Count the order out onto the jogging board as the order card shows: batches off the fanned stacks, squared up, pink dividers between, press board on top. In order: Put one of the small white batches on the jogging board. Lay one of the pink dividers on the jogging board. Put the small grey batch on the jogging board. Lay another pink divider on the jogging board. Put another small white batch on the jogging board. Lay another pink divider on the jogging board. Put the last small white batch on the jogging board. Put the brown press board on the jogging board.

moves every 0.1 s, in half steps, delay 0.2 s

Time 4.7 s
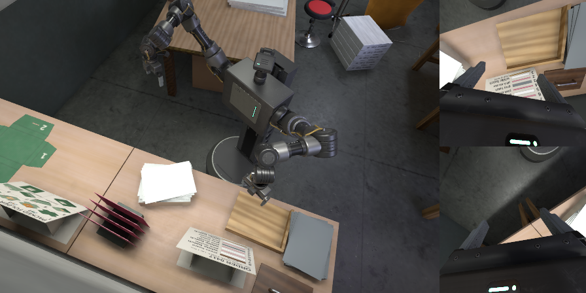C558 R430762512500600500568500427110e465691565 L559773353500600500568500427110e615700380

hold
R500498500 L500498500
R500492500e500492500 L500492500e500492500
R500482500e500482500 L500482500e500482500
R500474500e500472500 L500474500e500474500
R502466501e500466500 L502466501e500466500
R502458501e500460500 L500458500e500460500
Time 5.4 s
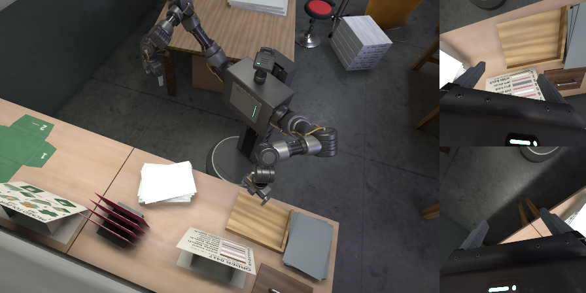C558 R430759512500600500568500427110e465688565 L559771353500600500568500427110e615697380

R500450500e503454499 L500450500e499454502
R500444500e505450497 L500446500e499450504
R500448500e503450497 L500448500e499450504
R500450500e503452499 L500450500e499452502
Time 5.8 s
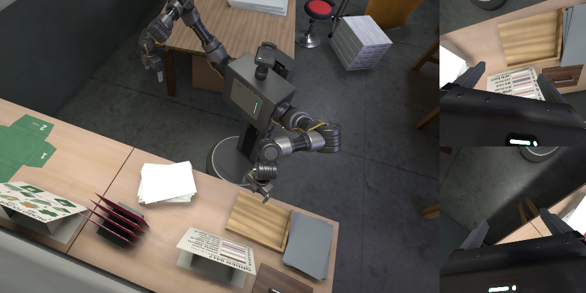C558 R430751512500600500568500427110e466679565 L559762353500600500568500427110e615688381

R500454500e500454500 L500454500e500454500
R500456500e499456502 L500454500e500454500
R500456500e499456502 L499454502e500454500
R499458502e497456501 L499458502e501456498
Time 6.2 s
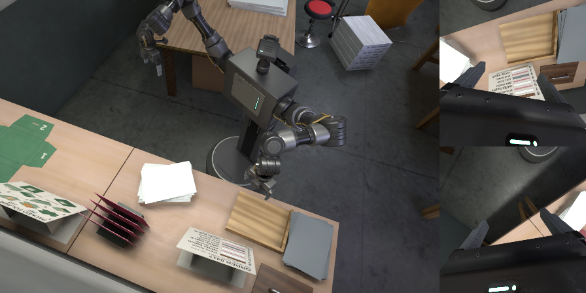C558 R430739512500600500568500427110e466670564 L559751353500600500568500427110e615678381

R500456500e500454500 L500456500e501456498
R500452500e500454500 L500454500e500454500
R500454500e500454500 L500454500e500454500
R500452500e500454500 L502454501e500454500
